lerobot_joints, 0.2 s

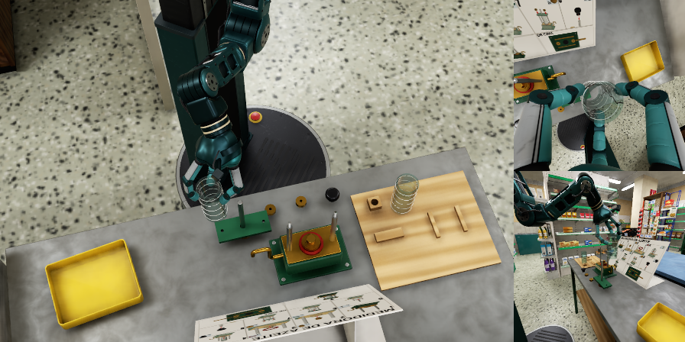R joints 87 15 106 36 -89 100, 162 -473 292, -4 -43 -90, -99 11 -1, 52, tips 0 -33 152, 30 17 152, -30 17 152. Torso joints 842. Base. Camera 599 -1050 1668, -23 42 -88, 90 42 -4
{"j1.pos": 86.8, "j2.pos": 15.1, "j3.pos": 105.5, "j4.pos": 35.8, "j5.pos": -88.6, "j6.pos": 99.6, "grip.pos": 35, "thumb_x.pos": 0.0, "thumb_y.pos": -33.3, "thumb_z.pos": 151.7, "index_x.pos": 30.1, "index_y.pos": 17.4, "index_z.pos": 151.6, "middle_x.pos": -29.7, "middle_y.pos": 17.2, "middle_z.pos": 151.9, "t1.pos": 842.3, "forward.pos": 0.0, "left.pos": 0.0, "turn_left.pos": 0.0}

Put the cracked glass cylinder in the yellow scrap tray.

{"j1.pos": 90.2, "j2.pos": 18.4, "j3.pos": 100.4, "j4.pos": 32.4, "j5.pos": -83.8, "j6.pos": 102.6, "grip.pos": 25, "thumb_x.pos": 0.0, "thumb_y.pos": -23.4, "thumb_z.pos": 148.7, "index_x.pos": 19.1, "index_y.pos": 6.4, "index_z.pos": 147.6, "middle_x.pos": -18.9, "middle_y.pos": 11.2, "middle_z.pos": 148.6, "t1.pos": 842.3, "forward.pos": 0.0, "left.pos": 0.0, "turn_left.pos": 0.0}
